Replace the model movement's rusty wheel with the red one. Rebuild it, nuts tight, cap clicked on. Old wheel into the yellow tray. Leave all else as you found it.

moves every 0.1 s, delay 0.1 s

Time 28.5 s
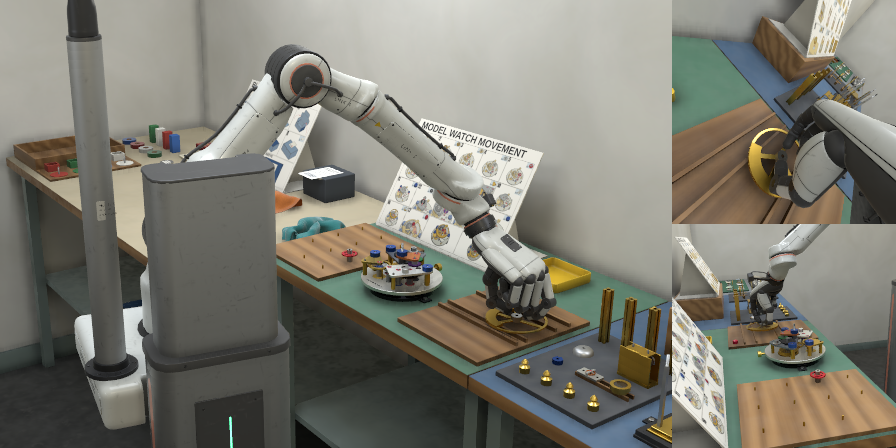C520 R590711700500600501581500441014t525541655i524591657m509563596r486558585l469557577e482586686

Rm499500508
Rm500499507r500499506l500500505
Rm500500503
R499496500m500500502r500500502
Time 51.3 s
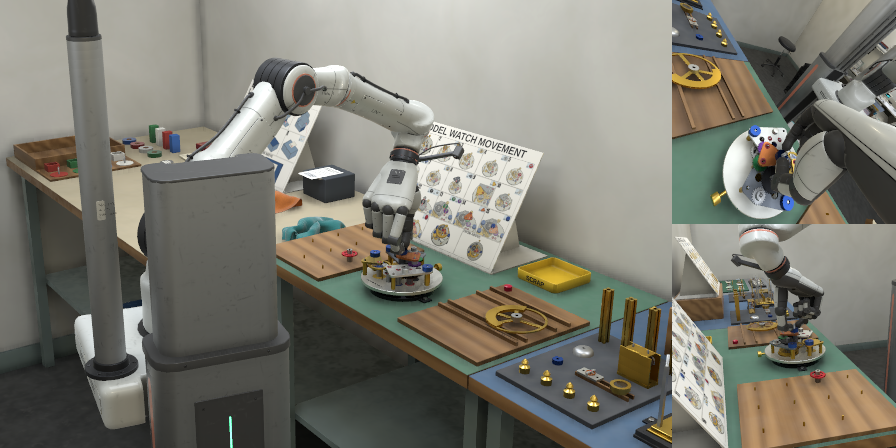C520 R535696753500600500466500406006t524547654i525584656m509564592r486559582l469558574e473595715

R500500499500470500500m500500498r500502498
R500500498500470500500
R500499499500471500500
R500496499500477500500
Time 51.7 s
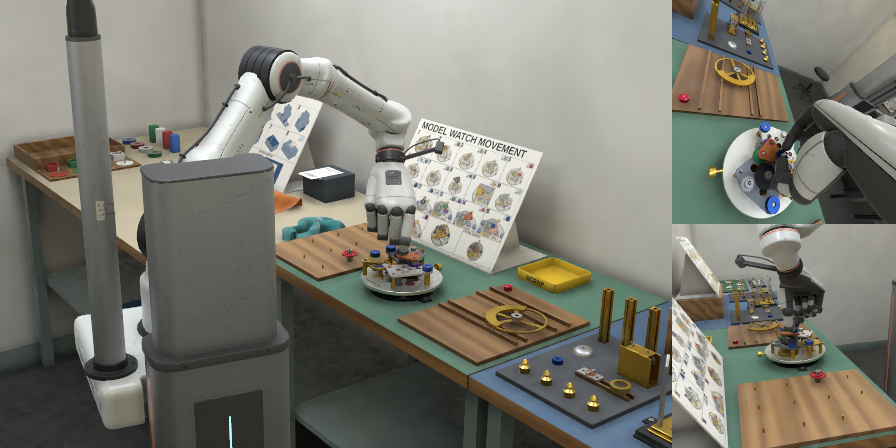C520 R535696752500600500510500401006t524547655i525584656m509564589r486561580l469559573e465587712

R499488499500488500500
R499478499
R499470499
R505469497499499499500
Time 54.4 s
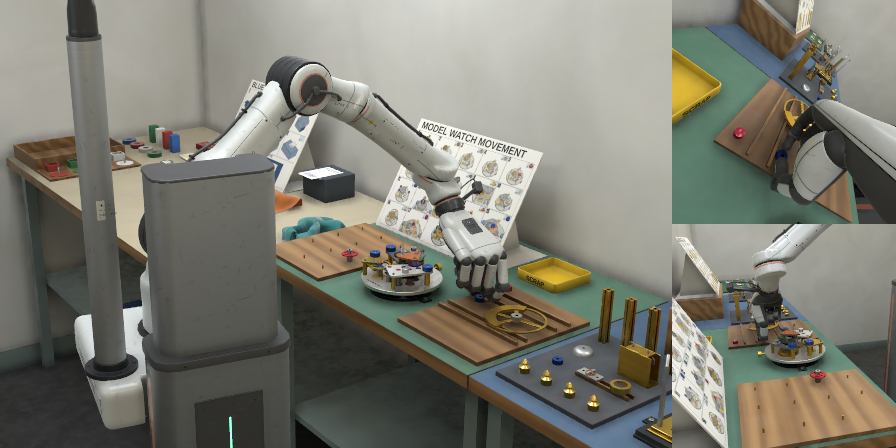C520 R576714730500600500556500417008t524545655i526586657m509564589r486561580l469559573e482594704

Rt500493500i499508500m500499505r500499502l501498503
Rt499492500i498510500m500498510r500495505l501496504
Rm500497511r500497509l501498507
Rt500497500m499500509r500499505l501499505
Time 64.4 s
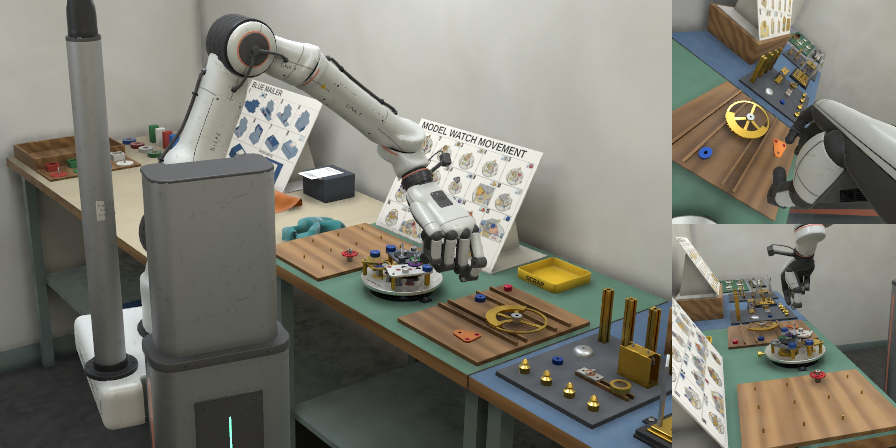C520 R555689711500600500556500417029t523531656i523602657m509562605r486558591l469557582e457573687

R480480555500510501500
R480481555501510501500l500499502
R481482554501510501500
R483490548501509501500
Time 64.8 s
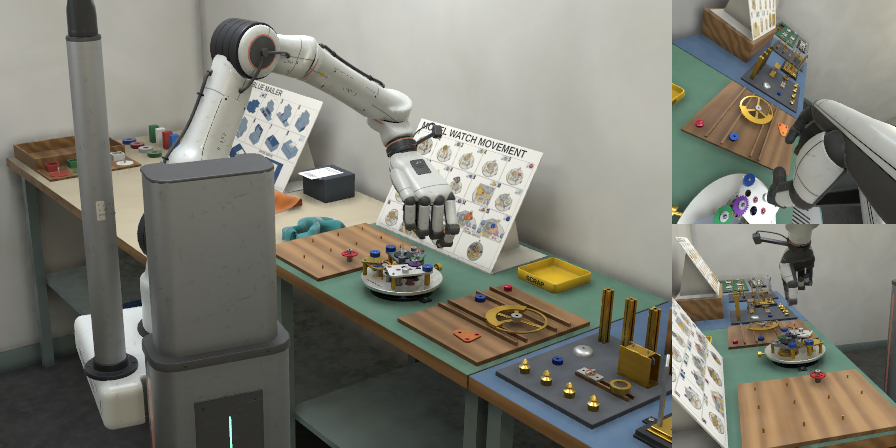C520 R546680735501600500542499409029t523531656i523601657m509562605r486557593l469556584e459577698

R487509533501506501500
R492524519501504501500
R497530507
R499528501
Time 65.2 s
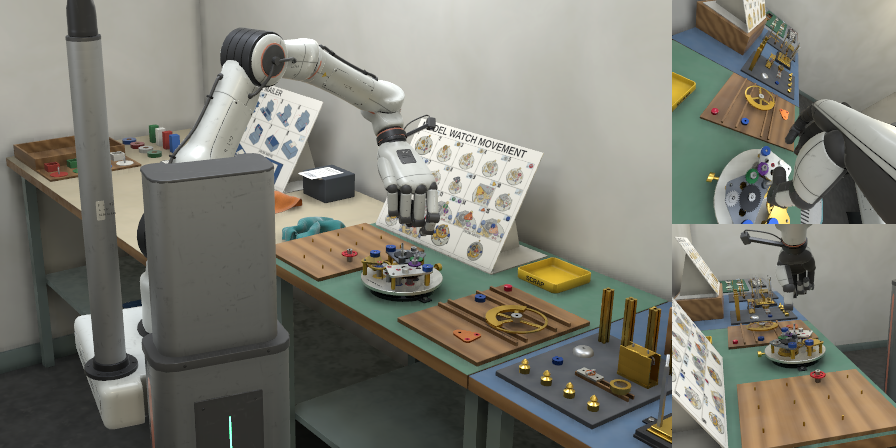C520 R542685748500600499534499406029t523531656i523601657m509562605r486557593l469556584e463582706

R499524499
R499517499
R499508499
R499501499
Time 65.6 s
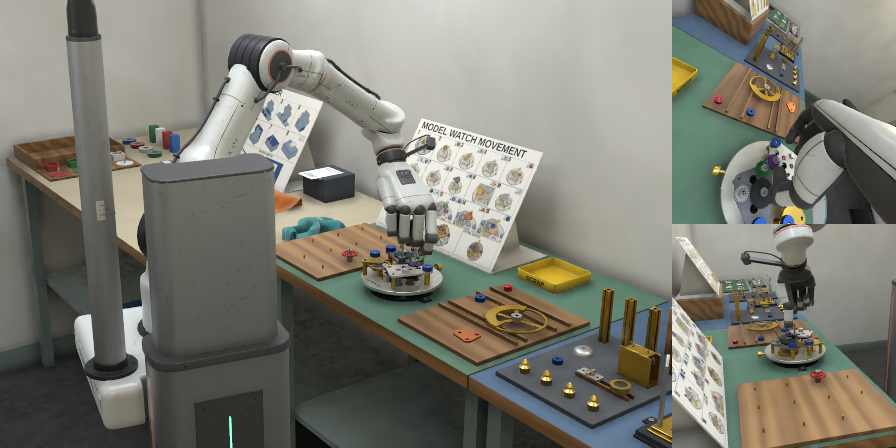C520 R542695748500600500534500406029t523531656i523601657m509562605r486557593l469556584e464584708

hold
hold
R499501500t500504499i500496500
Rt501510499i501490500
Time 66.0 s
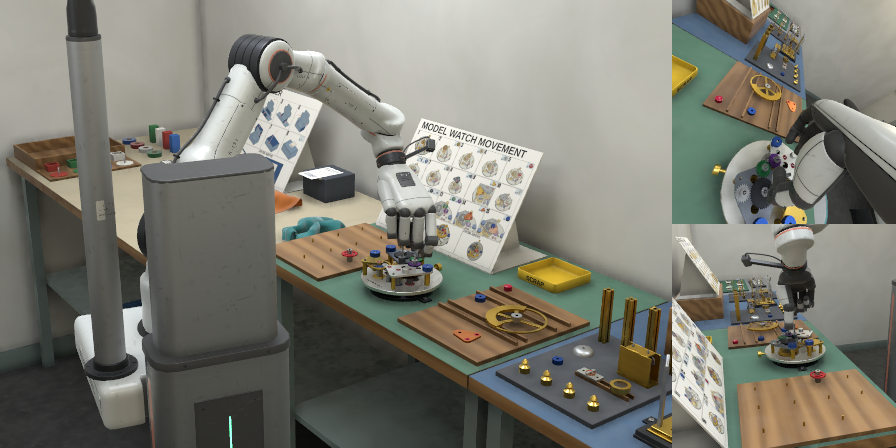C520 R542695748500600500534500406029t523531656i523601657m509562605r486557593l469556584e464584708

R498501500t501511499i501489500
R498501499i501494499
R499502499t501501499i501495499
R499502500t500499500
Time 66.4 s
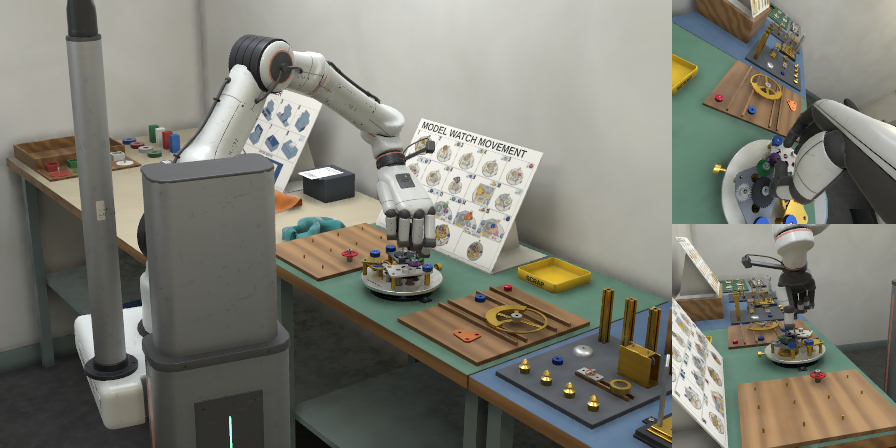C520 R542696748500600500534500406013t524542655i525591657m509562605r486557593l469556584e465584708

R499503500t501500500i500497500
R499504500t500503500
R499508499t500501500l501500500
R498510499t500505498i501494498m500500498r500500498l501500498
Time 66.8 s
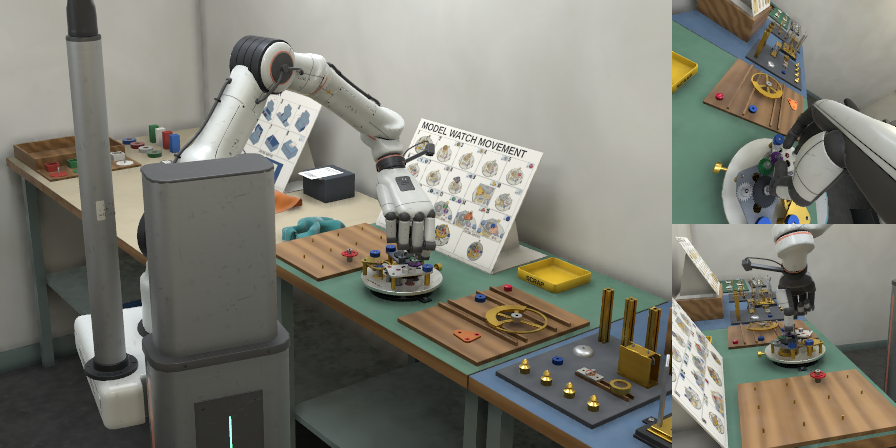C520 R542698748500600500534500406011t525543655i525588657m509562605r486557593l469556584e465585709

R498507499t500501500i500499500m499500500r500500501l501500500
Rt500506498i501495498m500500498r500500498l500500499
Rt500500501i500503501m500500502r500500501l500500501
Rl500500501
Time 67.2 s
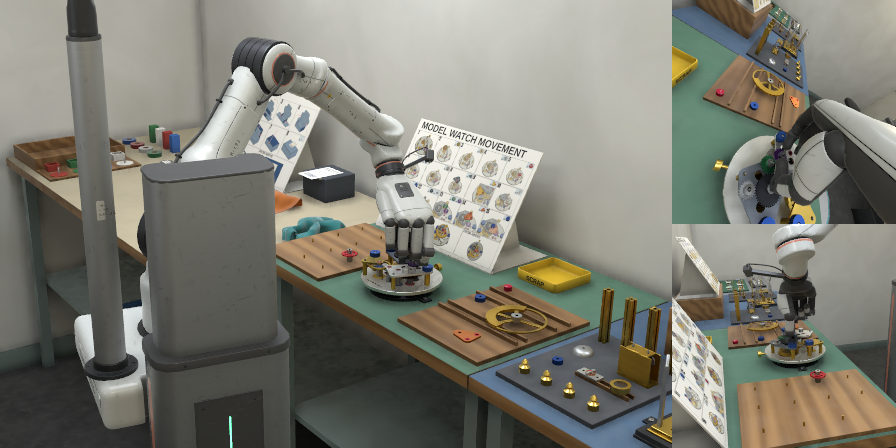C520 R542701748500600500534500406006t525546653i526585655m509561604r486557592l470556583e465586709

Rt500500501i500499501
Rt500505500i500496500
Rt500505500i500495500
Rt500505500i500495500
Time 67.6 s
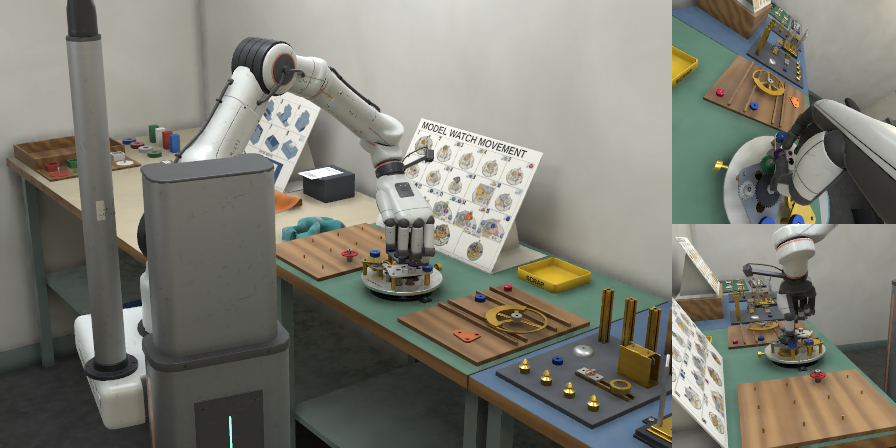C520 R542701748500600500534500406003t525548654i526584656m509561606r486557593l470556584e466586709

Ri500495500
Rt500502500i501495500
Rt500503500i501495500
Rt500499500i500499500
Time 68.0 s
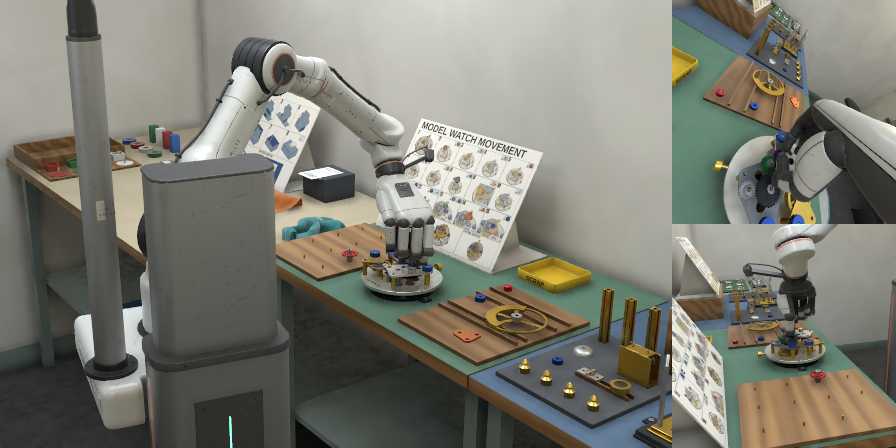C520 R542701748500600500534500406000t525552655i526580657m509561606r486557593l470556584e466586709

Rt500501499i500498499m500500499
Rt500503498i500497498m500500496r500500497l500500497
Rm500499495r500500496l501500496
R499498500t501504498i501496498m500500495r500500496
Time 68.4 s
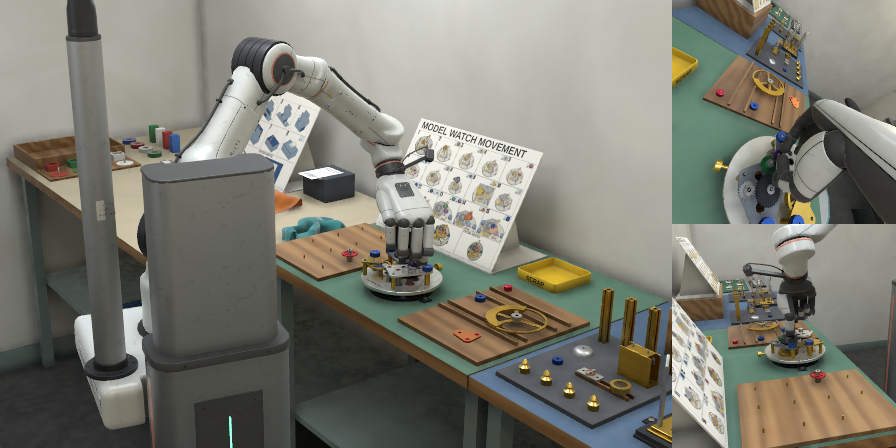C520 R542701748500600500534500406000t524552654i526579657m509561603r486557592l470556583e466586709

Ri501495498m500500495r499500496l501501496
R500496500t501505498m500500495r499500496
R500494500i501494497m500500496r500500496l500501497
R499488500t500506498m500500496r500501496l500501497
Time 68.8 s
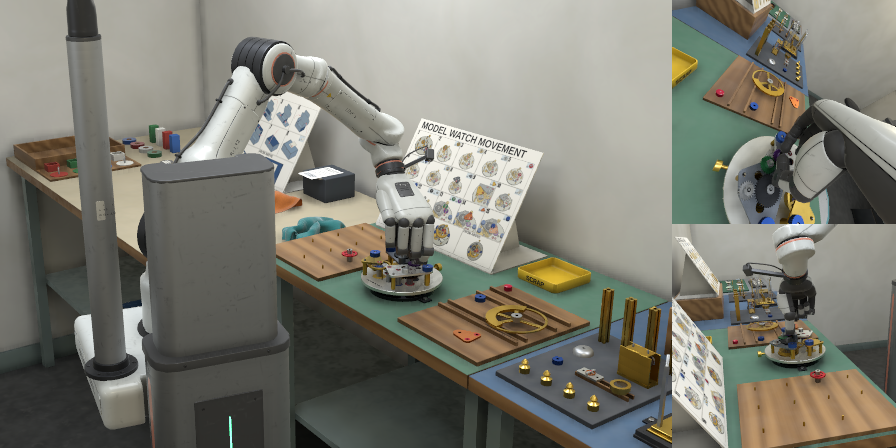C520 R542700748500600500534500406000t525552654i526579657m509561597r486557587l470557578e465585709

R499480499m500500496r500501496l500501497
R500471499i501493497m500500496r500501496l500501497
R503468497500499500500t501506497m500501497r500501497l500501497
R514477486500497500500
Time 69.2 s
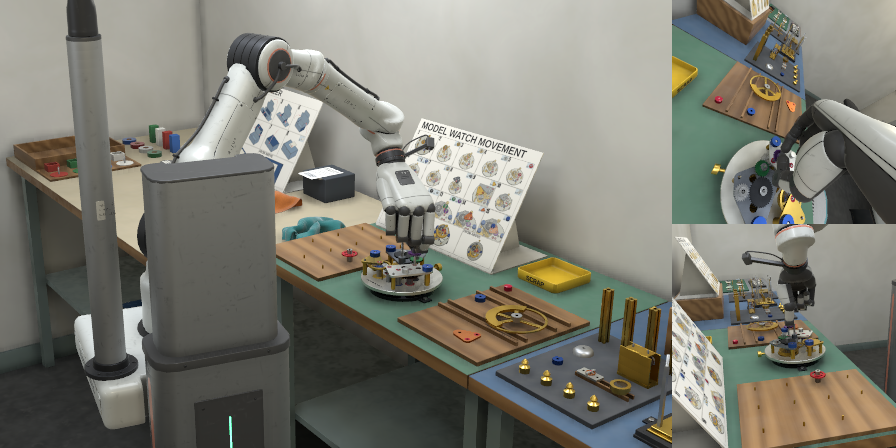C520 R542690748500600501535500406000t524552655i526579657m509561592r486558582l469558574e463582706

R528491474500494500500m500502498r499502498l500501498
R536507467499492501500
R538516465499491500500
R538524466500491499500m500501499r500502499
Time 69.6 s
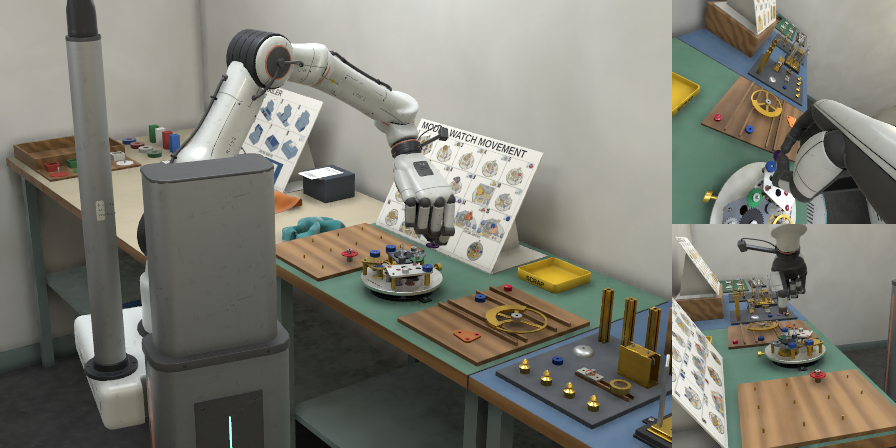C520 R555689736499600500544500410000t524552655i526578657m509563590r486560580l469559572e467582700

R534528469500492499500
R522535479500495499500
R511538489500497498500
R503535496
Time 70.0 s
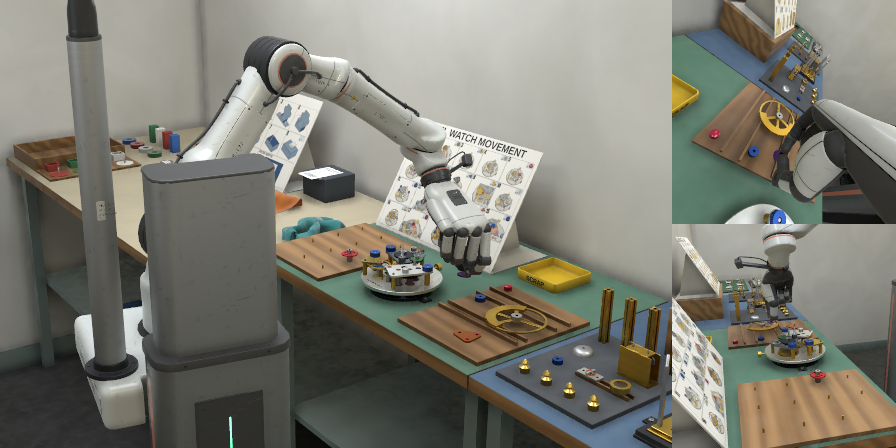C520 R567702725498600500553501415000t525552655i526578657m509564589r486561579l469559572e474586699

R500528499
R498520500
R498513500
R499505500
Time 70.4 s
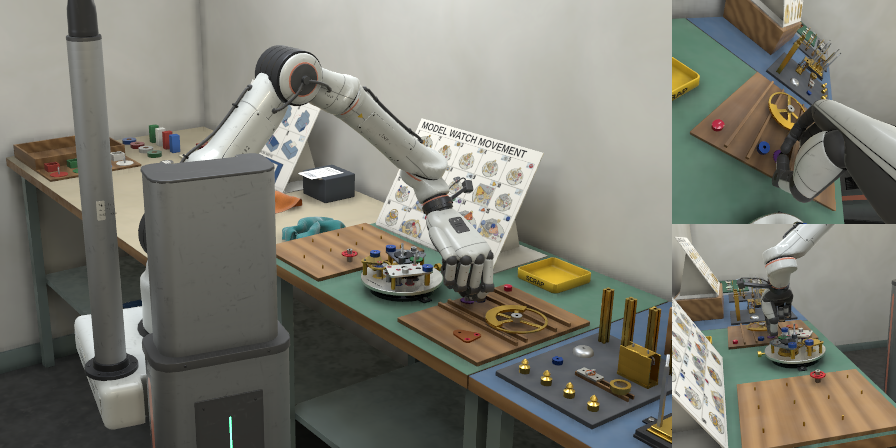C520 R568713725500600500553500415000t525552655i526578657m509564589r486561579l469559572e477589702

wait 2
Rt500503499i500497499
Rt500501500i500499500
Rt500499500i500501500
Rt500498500i500502500
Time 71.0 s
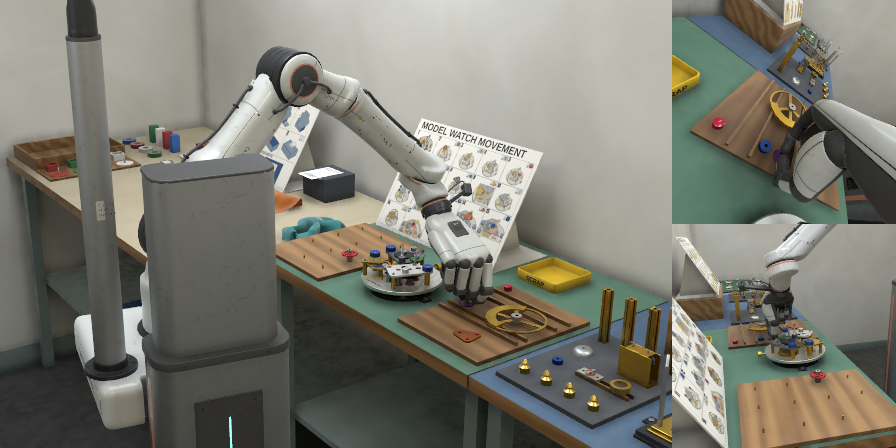C520 R568714725500600500553500415000t524551655i526578657m509564589r486561579l469559572e477589702

Rt500497500i499503500
Rt500496500i499504500
Rt500492500i499510500m500498506r500497504l501498505
Rt500494500m500497510r500496505
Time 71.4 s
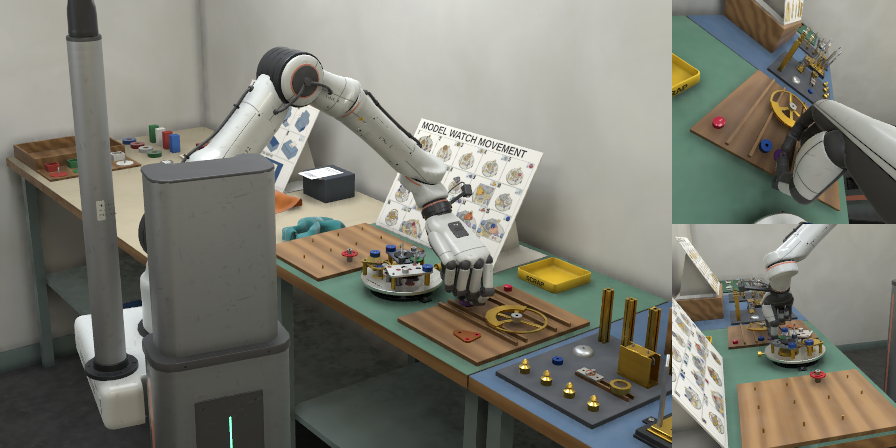C520 R568714725500600500553500415006t524547655i525584657m509564590r486561580l469559573e478589702

Rm500497511r500497509l501498508
Rm499500509r500499505l501499506
Rm499501506l500500504
Rt500501500m500500503r500500503l500500502
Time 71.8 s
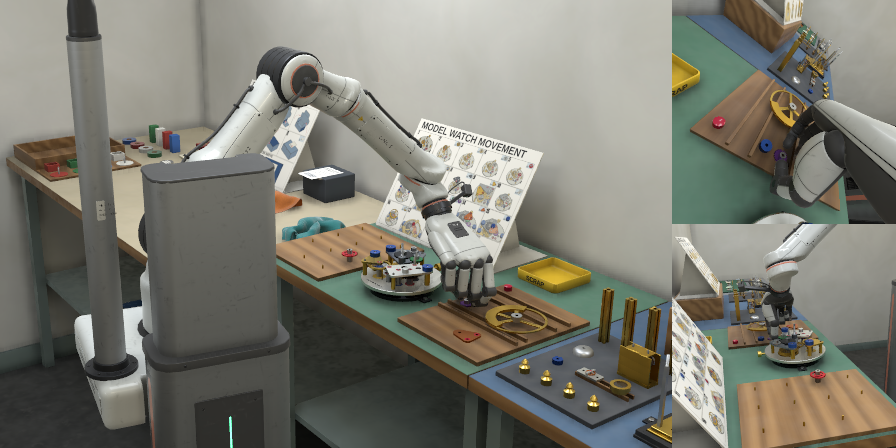C520 R568714725500600500553500415012t524542655i525590657m509562603r486558588l469556581e478589702

Rm500500503l500500503
Rr500500503l501499503
R499495500r500500503
R499486500r500500503
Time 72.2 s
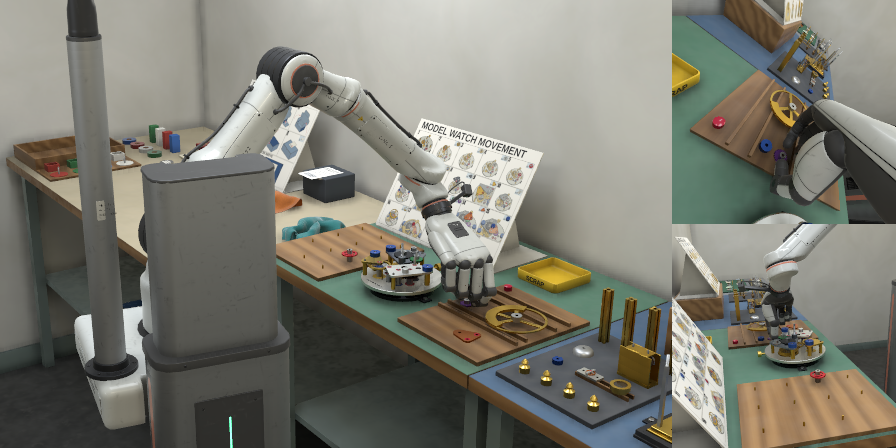C520 R568714725500600500553500415011t524543655i525590657m509561605r486557592l470556584e477589702

R498473501500502500500
R496460503500505500500
R491460507500512500500
R483469512500522500500
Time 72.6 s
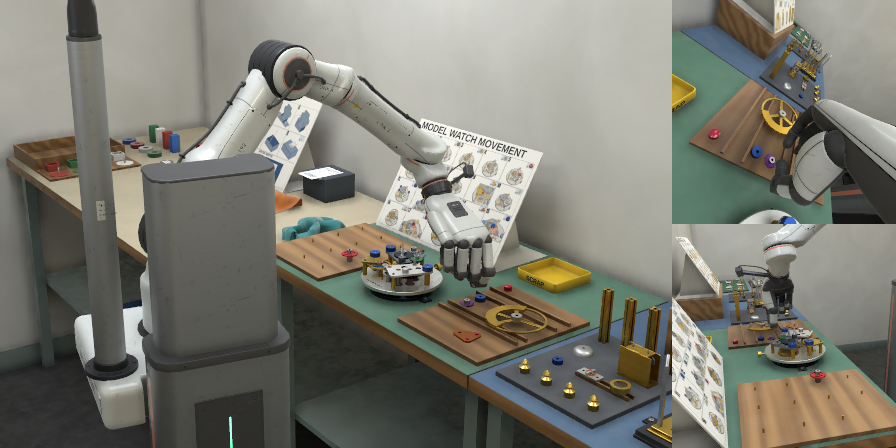C520 R566699726501600500545500411011t524543655i525590657m509561605r486557594l470556584e473585700

R478482517500529501500
R477490518500531501500
R477494518500531501500
R477495517500531501500
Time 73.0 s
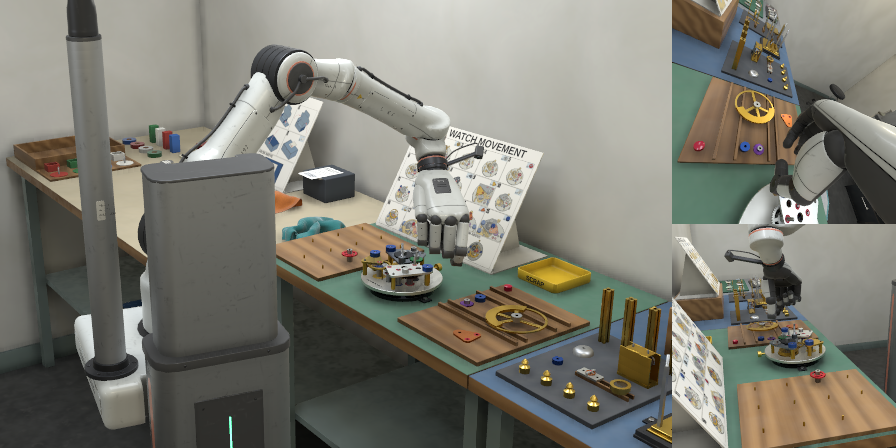C520 R557693734501600500502500400011t524543655i525590657m509561605r486557594l470556584e476590706

R478496517500530501500
R479498516500527501500
R484503511500520501500
R490511506501512501500
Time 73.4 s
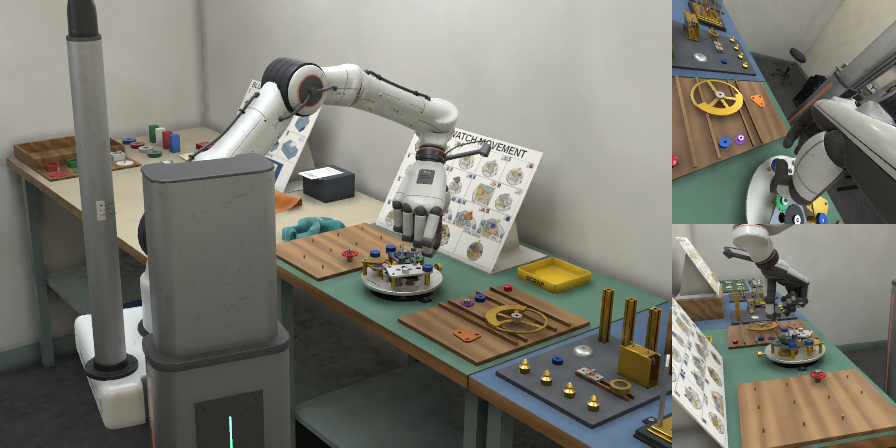C520 R549692741501600499464500407011t524543655i525590657m509561605r486557594l470556584e480597710

R496513501
R498507499
R499501500500500501500
hold
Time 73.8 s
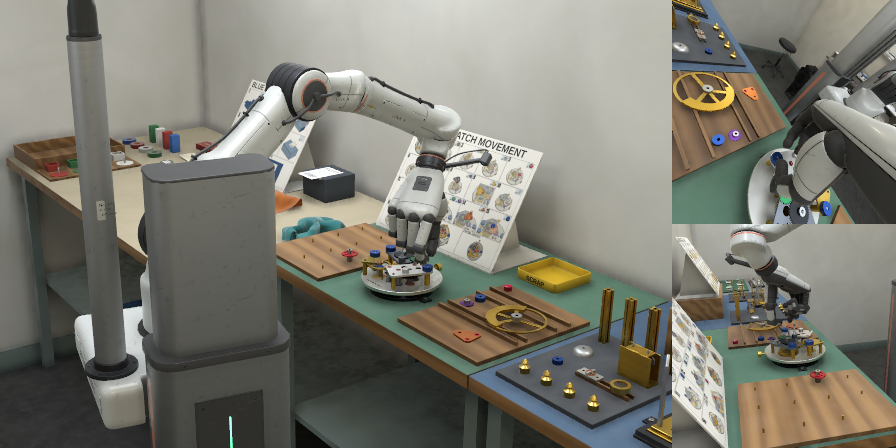C520 R548696741500600500460500408011t524543655i525590657m509561605r486557594l470556584e481598711

hold
hold
R499504499
R499509499
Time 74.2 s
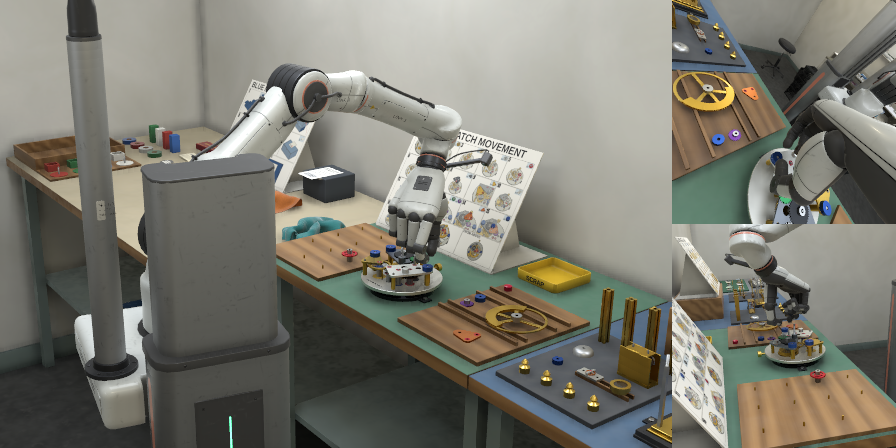C520 R548697741500600500460500408011t524543655i525590657m509561605r486557594l470556584e481599711

R499512499
R498510500501501500500
R492505503
R487500507
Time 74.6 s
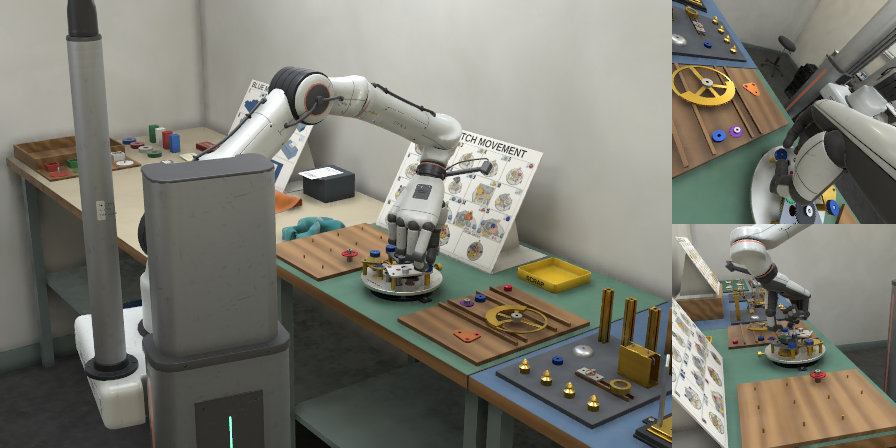C520 R547701742499600500459500409011t524543655i525590657m509561605r486557594l470556584e482600712

R490499511500499499500
R498499511
R506500505
R510500497
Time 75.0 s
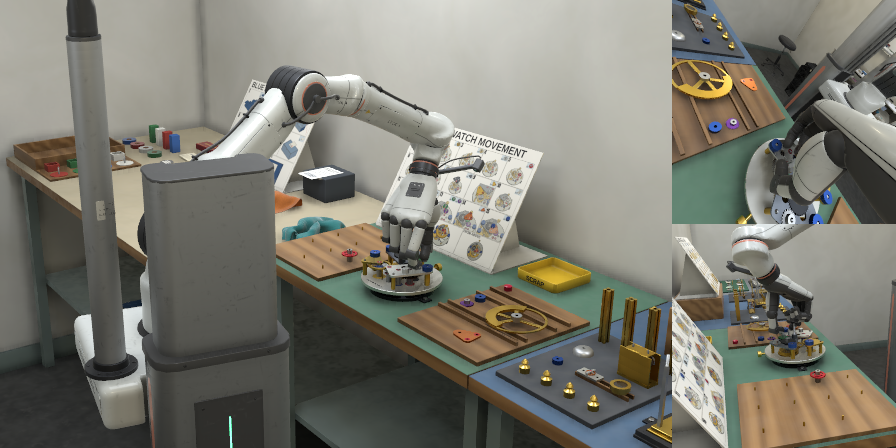C520 R546701746500600500459500409011t524543655i525591657m509561605r486557594l470556584e481601714

R508499496
Ri500497499
R503500499i501495498
Ri501494498
